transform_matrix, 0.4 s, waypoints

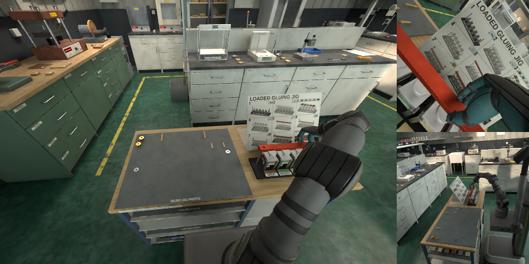R 432 -372 153, -5 -7 -100, 100 4 -6, 23, tips 15 18 106, 18 54 106, 3 53 107. Base. Camera 23 149 632, 74 -8 -67, -10 -99 0
matrix: -0.041 0.998 -0.053 0.432 0.997 0.038 -0.066 -0.372 -0.064 -0.055 -0.996 0.153; gripper: 0.023; thumb: 0.015 0.018 0.106; index: 0.018 0.054 0.106; middle: 0.003 0.053 0.107
base: 0.000 0.000 0.000

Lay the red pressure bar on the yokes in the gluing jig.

matrix: -0.036 0.998 -0.056 0.433 0.997 0.032 -0.067 -0.371 -0.065 -0.058 -0.996 0.142; gripper: 0.008; thumb: 0.015 0.033 0.103; index: 0.017 0.044 0.104; middle: 0.003 0.046 0.104
base: 0.000 0.001 0.000
